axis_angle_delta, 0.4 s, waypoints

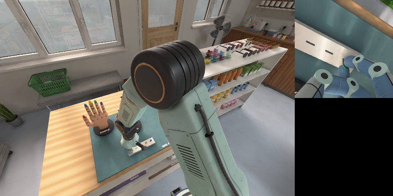R 350 124 42, 0 0 -100, 0 100 0, 15, tips 0 28 101, 8 5 147, -8 4 147. Base. Camera 47 173 712, 66 -32 -68, -44 -90 0

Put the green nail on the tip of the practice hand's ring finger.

position: 0.0 0.0 0.2; gripper: 0.0; thumb: 0.0 -0.1 -0.1; index: -0.4 -0.2 -0.3; middle: 0.5 -0.2 -0.2
base: 0.0 0.0 0.0
